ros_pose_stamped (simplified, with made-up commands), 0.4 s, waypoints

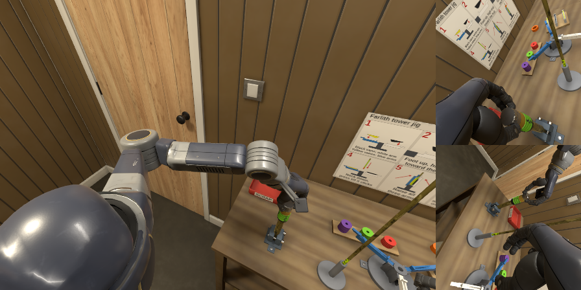R 423 -236 243, 39 -3 -92, 8 100 0, 43, tips 15 18 124, 23 76 125, 6 76 125, -10 40 66, -22 39 60. L 475 79 213, 0 0 -100, -87 50 0, 23, tips 16 -28 124, 24 -65 125, 6 -67 125, -10 -43 56, -22 -41 51. Base. Camera 102 50 691, 62 47 -63, 60 -80 0
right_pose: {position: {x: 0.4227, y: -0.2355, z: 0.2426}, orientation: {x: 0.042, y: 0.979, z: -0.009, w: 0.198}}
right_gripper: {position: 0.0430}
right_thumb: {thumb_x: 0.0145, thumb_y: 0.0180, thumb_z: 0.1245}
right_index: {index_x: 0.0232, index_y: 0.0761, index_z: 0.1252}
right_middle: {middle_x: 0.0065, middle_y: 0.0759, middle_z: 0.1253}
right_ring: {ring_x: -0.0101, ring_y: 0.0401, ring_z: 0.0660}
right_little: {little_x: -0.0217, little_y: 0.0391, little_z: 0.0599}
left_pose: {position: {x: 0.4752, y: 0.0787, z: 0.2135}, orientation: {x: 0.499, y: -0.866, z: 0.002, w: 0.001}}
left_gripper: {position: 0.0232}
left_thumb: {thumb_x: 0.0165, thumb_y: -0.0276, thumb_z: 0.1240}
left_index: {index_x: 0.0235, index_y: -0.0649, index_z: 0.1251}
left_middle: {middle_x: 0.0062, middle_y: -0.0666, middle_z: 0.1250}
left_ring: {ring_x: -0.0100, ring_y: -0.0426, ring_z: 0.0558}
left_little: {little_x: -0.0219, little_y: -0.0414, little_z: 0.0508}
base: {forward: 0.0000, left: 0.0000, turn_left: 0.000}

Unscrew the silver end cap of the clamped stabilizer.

right_pose: {position: {x: 0.4229, y: -0.2355, z: 0.2426}, orientation: {x: 0.041, y: 0.979, z: -0.010, w: 0.198}}
right_gripper: {position: 0.0433}
right_thumb: {thumb_x: 0.0146, thumb_y: 0.0177, thumb_z: 0.1245}
right_index: {index_x: 0.0232, index_y: 0.0763, index_z: 0.1252}
right_middle: {middle_x: 0.0064, middle_y: 0.0761, middle_z: 0.1254}
right_little: {little_x: -0.0212, little_y: 0.0391, little_z: 0.0593}
left_pose: {position: {x: 0.4763, y: 0.0800, z: 0.2140}, orientation: {x: 0.806, y: -0.593, z: 0.001, w: 0.003}}
left_gripper: {position: 0.0081}
left_thumb: {thumb_x: 0.0169, thumb_y: -0.0537, thumb_z: 0.1150}
left_index: {index_x: 0.0215, index_y: -0.0512, index_z: 0.1212}
left_middle: {middle_x: 0.0061, middle_y: -0.0526, middle_z: 0.1200}
left_ring: {ring_x: -0.0101, ring_y: -0.0428, ring_z: 0.0556}
left_little: {little_x: -0.0215, little_y: -0.0415, little_z: 0.0507}
base: {forward: 0.0000, left: 0.0001, turn_left: 0.000}
